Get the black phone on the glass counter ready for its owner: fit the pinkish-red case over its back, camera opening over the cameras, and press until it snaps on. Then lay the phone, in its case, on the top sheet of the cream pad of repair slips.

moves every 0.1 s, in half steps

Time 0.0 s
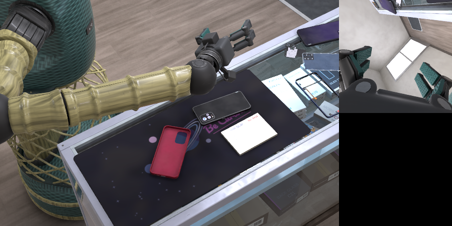C550 R526746524539520590415544527112e390724435

hold
R499500499494500497500
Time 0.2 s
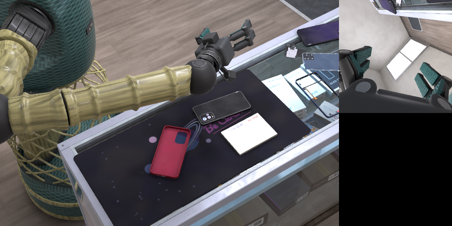C550 R526747523539520590415545527112e390724435

R496500496487498493500
R489500491476494487500
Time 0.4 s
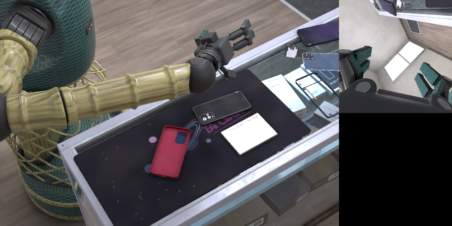C550 R525747523539524589416549523112e390723435

R483500483460492480500
R479502476448488473500
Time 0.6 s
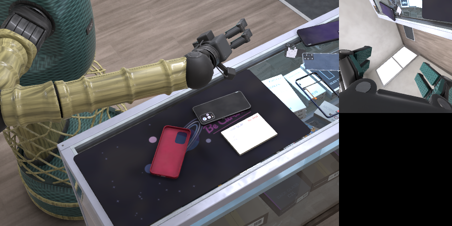C550 R523747520538535585421560511112e387719437

R475504474439482470500
R475506472435478471500
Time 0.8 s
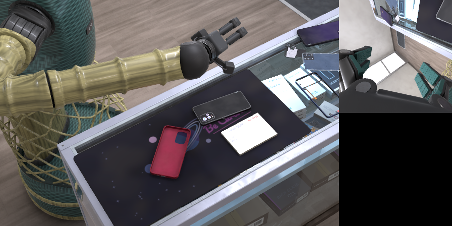C550 R520748517537550578428569490112e384714439

R473508470434474473497
R473510470434470476500e484450530
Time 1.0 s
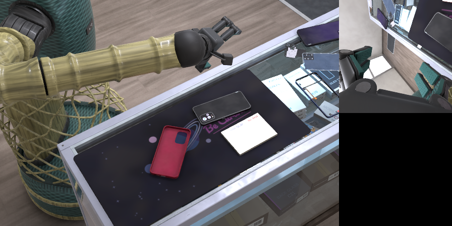C550 R517749513536564568438571466109e382708442

R475512469434466478497
R475516469435462483500
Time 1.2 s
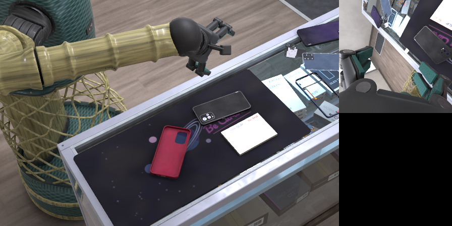C550 R515751510534577555450564442108e380703445

R472516469436458487500
R470518470438454491500e507476516
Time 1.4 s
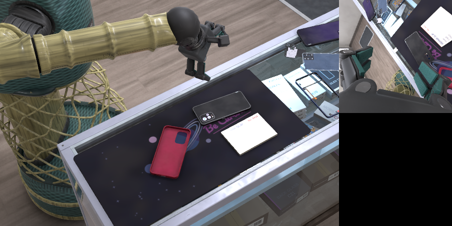C550 R512752506530586541464550421108e379698448

R472520469438452497500e517504497
R475524466441452503500e524506499
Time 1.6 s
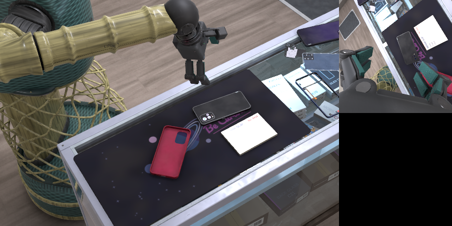C550 R509755502525594525481530407108e381699448

R475524469442450507497e523486514
R472522472443448511500
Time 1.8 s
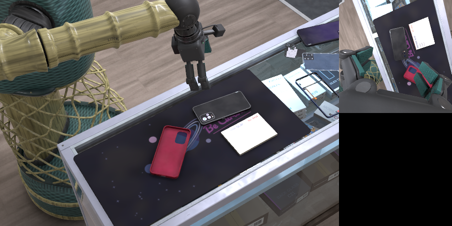C550 R506757498519598508499509400108e383698448

R470524473446448517500
R472528469449448522500
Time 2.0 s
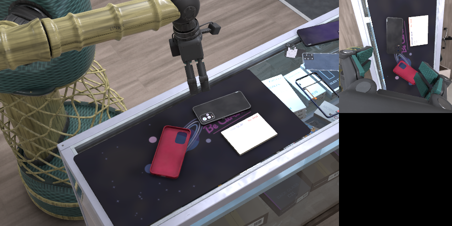C550 R502760495513599492519489402108e385694452

R473532467450446527500e530470530
R473530470452448531500e532472530
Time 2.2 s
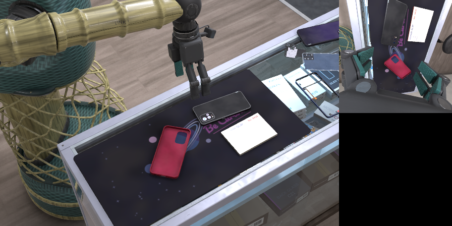C550 R500764491506597476540475412105e388691455

R472530472455450537497e537470534
R470532470457452542500e542472537
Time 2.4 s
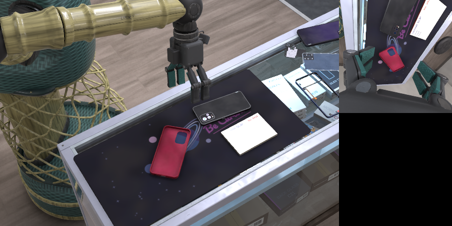C550 R496767488499592460559468426103e391688458

R470534470459454546500e547474538
R472536469462456549500e551474540
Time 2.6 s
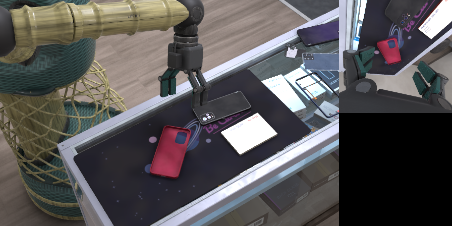C550 R493771484492584446576470442103e396686462

R473538470463458554500e558478541
R475534474467464552500e558482541
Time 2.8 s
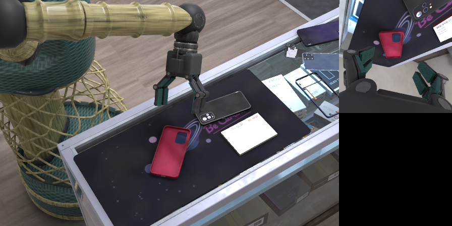C550 R490775480485573433589480459103e402683466

R477530477472470548500e554488537
R482522482479478538500e542492528
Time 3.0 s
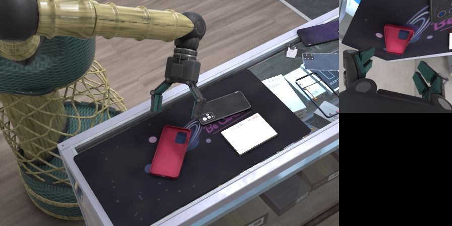C550 R488778478481563425595493470103e407682470

R487516490486486525500e531496520
R494508494491492514500
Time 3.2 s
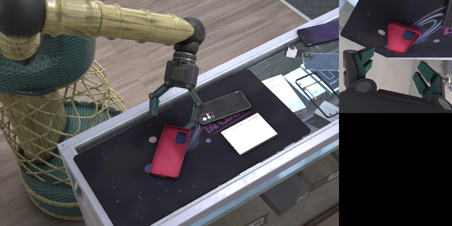C550 R487779477480558421597499474103e410681472

hold
hold
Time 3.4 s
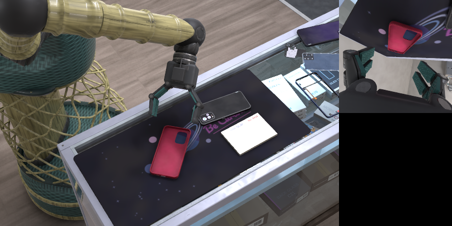C550 R487780477479557421597500475103e411681473

R499502501
R499506501
